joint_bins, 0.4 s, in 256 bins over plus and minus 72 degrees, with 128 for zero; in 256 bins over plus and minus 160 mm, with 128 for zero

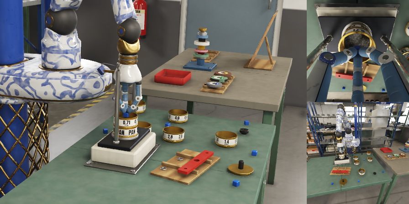R joints 25 25 0 132 -1 23 -84, 364 -138 904, 0 0 -100, 49 87 0, 5, tips 0 -11 147, 9 6 148, -8 5 147. Torso joints 590. Base. Camera 903 -1625 1384, -28 92 -28, 95 30 4

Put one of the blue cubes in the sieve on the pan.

128 135 128 128 128 121 128 0 128 128 128 128 128 128 128 128 128 128 128 128 128
